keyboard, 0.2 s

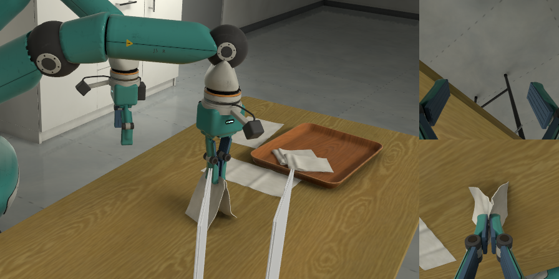R 45 457 941, 0 100 0, -81 0 -59, 3. L -162 524 1247, 0 100 0, -28 0 96, 96. Camera 1280, 3 38 92, 100 -7 0

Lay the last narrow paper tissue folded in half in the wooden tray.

R> a5 r34 w9 i1 e1 l1 z3
